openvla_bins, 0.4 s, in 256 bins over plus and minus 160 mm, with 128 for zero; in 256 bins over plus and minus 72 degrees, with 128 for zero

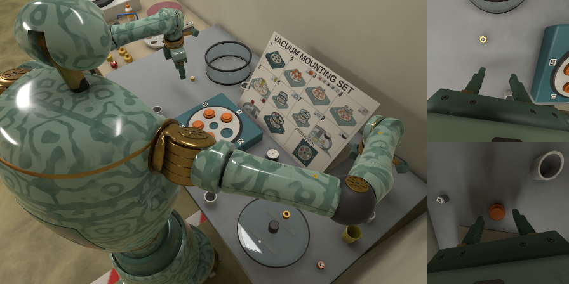R 440 98 884, 7 59 81, -54 70 -47, 62. L -127 -275 1103, 7 58 81, 35 75 -56, 54. Base. Camera 842, -6 -58 -81

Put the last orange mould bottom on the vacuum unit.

129 136 141 128 128 128 144 128 128 128 128 128 128 125 128 128 128
